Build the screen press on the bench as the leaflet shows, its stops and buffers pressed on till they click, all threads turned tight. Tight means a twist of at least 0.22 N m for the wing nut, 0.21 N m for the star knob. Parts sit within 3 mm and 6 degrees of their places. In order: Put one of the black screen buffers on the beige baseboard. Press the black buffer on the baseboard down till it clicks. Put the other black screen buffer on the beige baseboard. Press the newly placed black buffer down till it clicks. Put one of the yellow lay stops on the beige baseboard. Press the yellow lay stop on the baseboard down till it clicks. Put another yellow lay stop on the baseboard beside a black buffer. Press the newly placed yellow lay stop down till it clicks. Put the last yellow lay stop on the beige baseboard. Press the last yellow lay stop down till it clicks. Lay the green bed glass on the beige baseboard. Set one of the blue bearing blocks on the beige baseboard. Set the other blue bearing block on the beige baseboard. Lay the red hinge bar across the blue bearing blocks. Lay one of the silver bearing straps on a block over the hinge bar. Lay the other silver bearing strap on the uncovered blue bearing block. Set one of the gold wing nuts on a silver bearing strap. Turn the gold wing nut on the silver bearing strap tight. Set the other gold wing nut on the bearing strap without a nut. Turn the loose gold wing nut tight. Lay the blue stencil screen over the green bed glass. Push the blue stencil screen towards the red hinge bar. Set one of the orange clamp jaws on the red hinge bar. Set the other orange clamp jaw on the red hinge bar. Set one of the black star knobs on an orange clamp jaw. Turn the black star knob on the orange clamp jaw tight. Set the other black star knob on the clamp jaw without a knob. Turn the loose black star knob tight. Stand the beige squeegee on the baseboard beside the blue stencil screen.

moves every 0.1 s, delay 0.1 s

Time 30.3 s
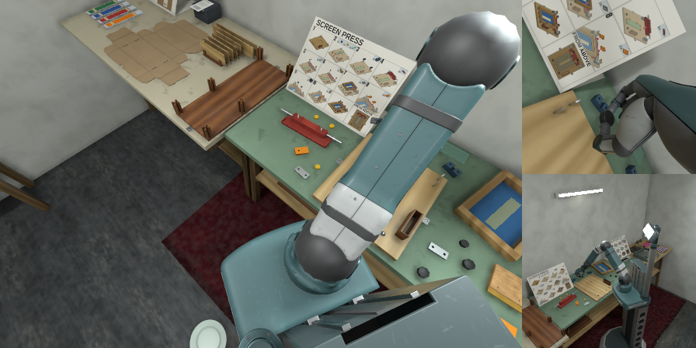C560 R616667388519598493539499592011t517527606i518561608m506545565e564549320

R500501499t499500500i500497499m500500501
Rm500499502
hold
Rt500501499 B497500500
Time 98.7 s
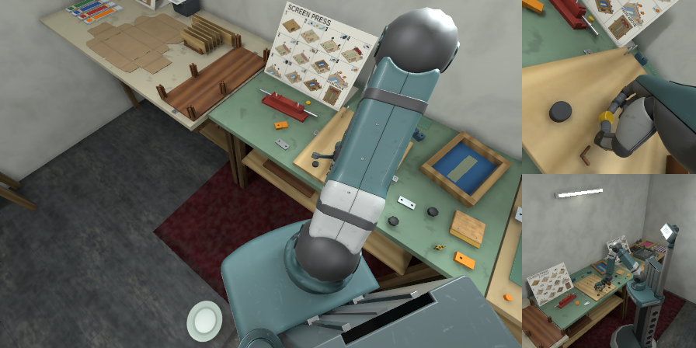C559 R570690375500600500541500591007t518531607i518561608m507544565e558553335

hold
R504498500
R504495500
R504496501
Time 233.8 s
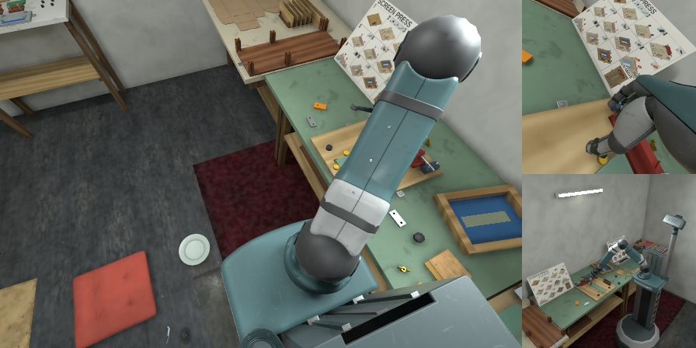C560 R600673407503600508551492586046t515505624i515588626m507544574e561555329

R445505523495475490500
R445506522495475490500
R445508522496476490500
R445509521497476490500
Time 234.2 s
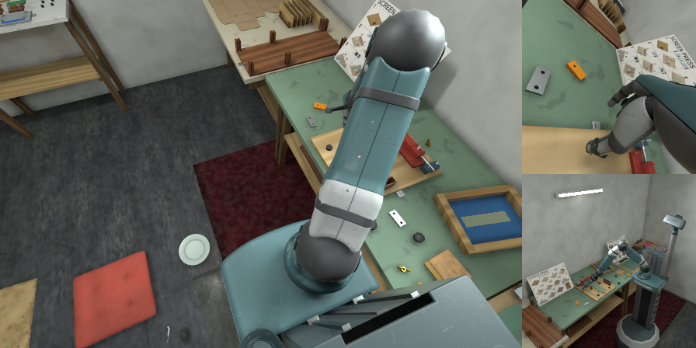C560 R579675416517599504515494599046t515505624i515588626m507544574e552555334

R447510521497476490500
R450511519497478490500
R459513515498482492500
R470513511499487495500
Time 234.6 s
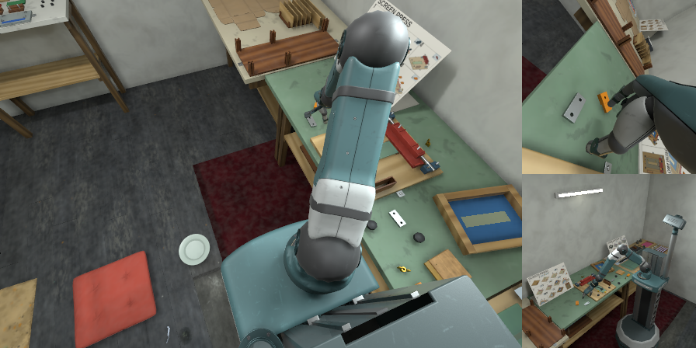C560 R559679424529595507482499598046t515505624i515588626m507544574e543559339

R481511507500493497500
R491506503500497499500
hold
hold
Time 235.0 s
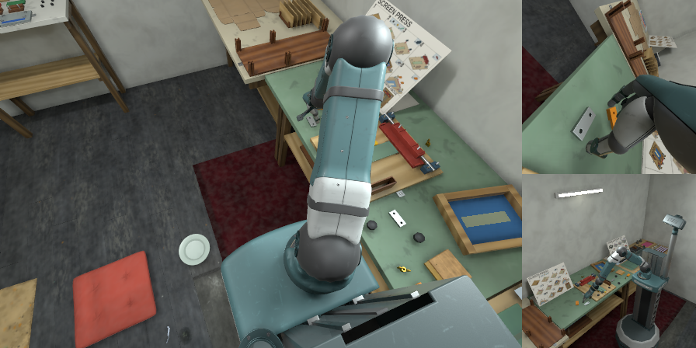C560 R553682426532594509473500596046t515505624i515588626m507544574e540562343

hold
hold
R498509499501499499500
R496516498501497498500
R497520499
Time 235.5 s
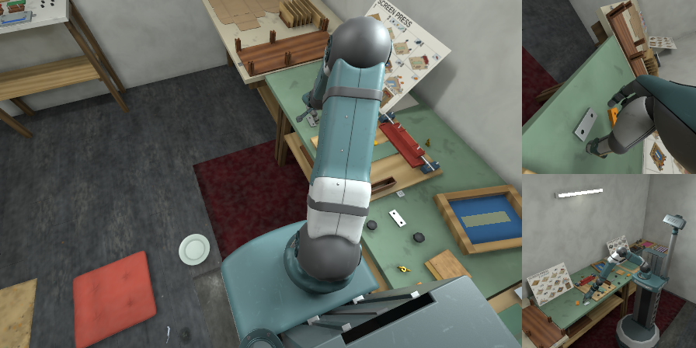C560 R552684426533594510472500596046t515505624i515588626m507544574e540562343

R501518501
R503516501
R504513501
R503508500
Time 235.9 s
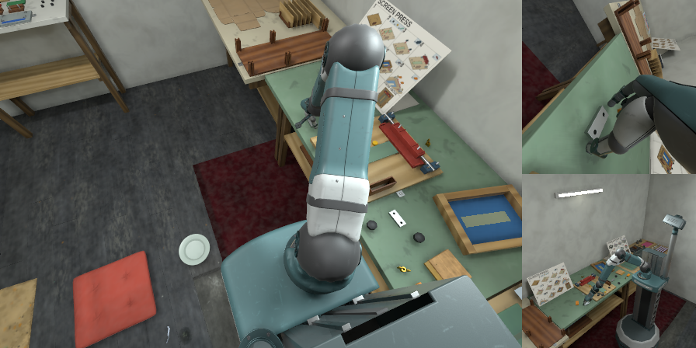C560 R552691426534594510470500596046t515505624i515588626m507544574e540567346

hold
hold
R500501500500500500500
Rt500506500i500496500
hold
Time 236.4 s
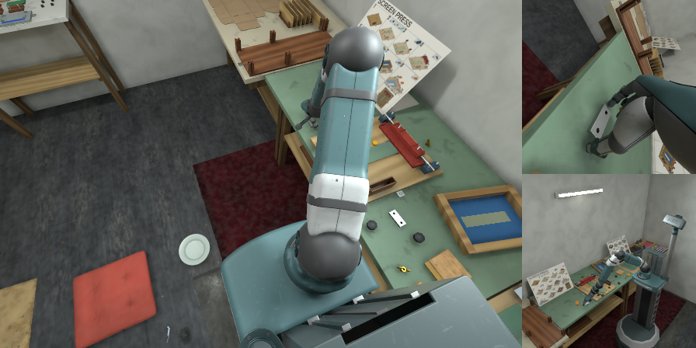C560 R553692426534593510471500596046t515505624i515588626m507544574e540568347

Ri500496500
Rt500504500i500495500
Rt500504500
Ri500495500
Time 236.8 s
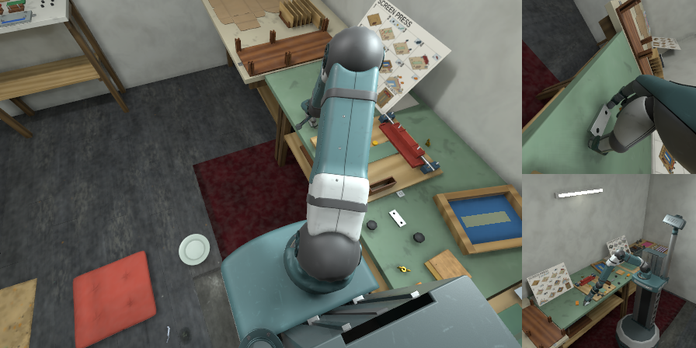C560 R553692426534593510471500596036t515512624i515582626m507544574e540568347

Rt500503500i500495500
Rt500501500i500497500
Rt500504500i500496500m500500497
hold
Rt500506499i500495499m500500497
Ri500494499m500500497
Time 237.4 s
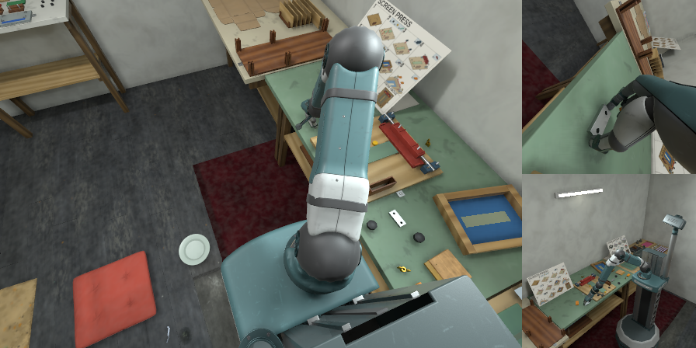C560 R553692426534593510471500596034t515513624i515580625m507544571e540568347

Rm500500497
R500501500500501501500t501506500m500500497
R500501501499506505500m500500497
R502501501498513511500
R503501501498517514500
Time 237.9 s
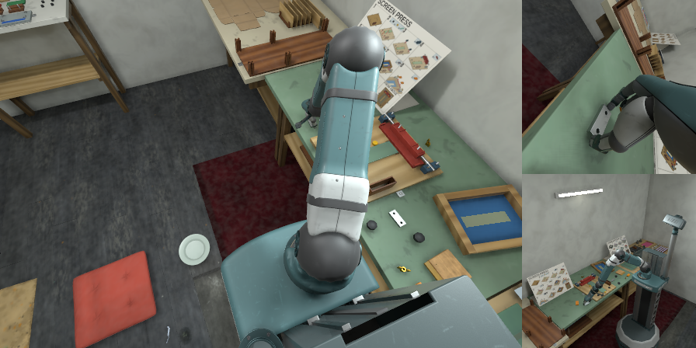C560 R553692427530595508476500597034t515513624i515579625m507544567e541568347

R503501501498519515500
R502501501499520515500
R503501501500520515500
R503501500501520514500
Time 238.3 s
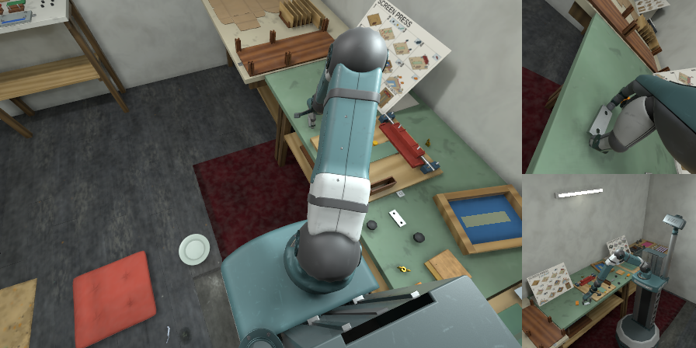C560 R553692427510600500504500600034t515513624i515579625m507544566e542569347

R503501499502520514500
R502502499504520514500
R503502499505520514500
R503502498506520514500
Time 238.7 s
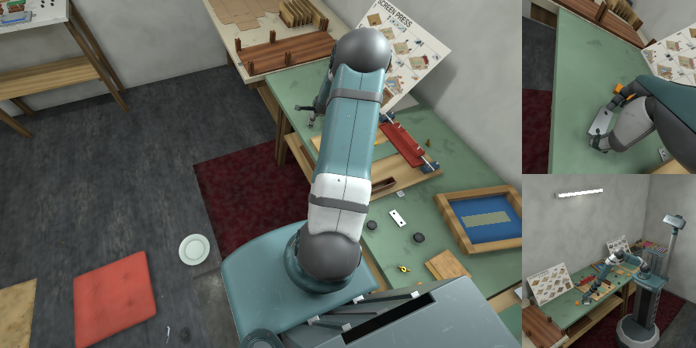C560 R554692427490599504533500594033t515513624i515579625m507544566e543569347

R503502498507520514500
R502503497508519513500
R502503497509518513500
R502503497508515511500
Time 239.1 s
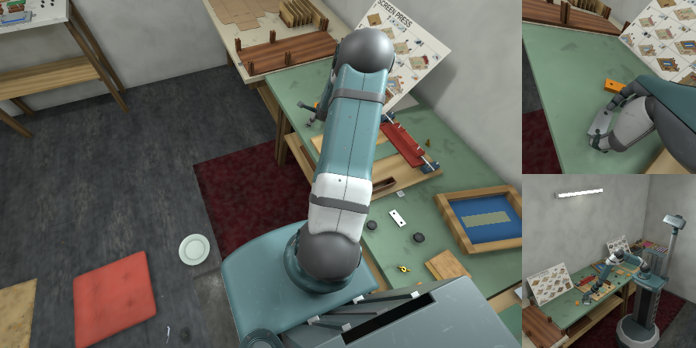C560 R554692426473594519558500582033t515514624i515579625m507544566e545569347

R502503498507512509500
R501503499505507505500
hold
Rt499505500i501495500
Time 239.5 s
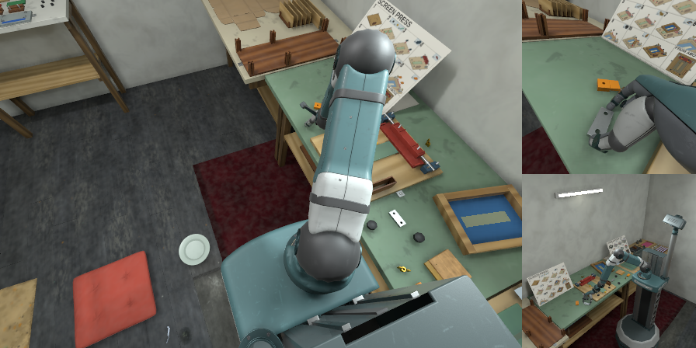C560 R554692426467589532569500572033t516514624i515579625m507544566e545569347

hold
Rt499504500i500496500
Rt500501500i500499500
Rt500499500i499501500
Rt500497500i500503500
Rt500495500i500505500
R500501501500500500500t500493500i500508500m500500504
Rt500492500i500506500m500500506
R500501500t500495500i500503500m500500506
